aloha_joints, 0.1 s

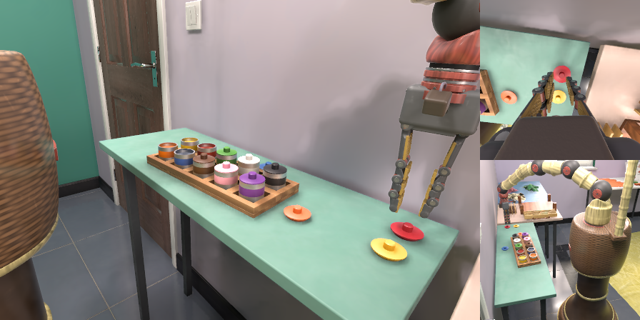R joints 38 64 19 43 1 56 -55, 654 -492 65, -1 1 -100, 28 -96 -2, 28. Torso joints 330. Camera 184 -646 275, 56 75 -35, 81 -59 4
[0.672, 1.109, 0.326, 0.742, 0.009, 0.972, -0.961, 0.21, 0.330]

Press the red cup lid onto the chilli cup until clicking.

[0.672, 1.128, 0.326, 0.729, 0.006, 0.953, -0.959, 0.21, 0.330]
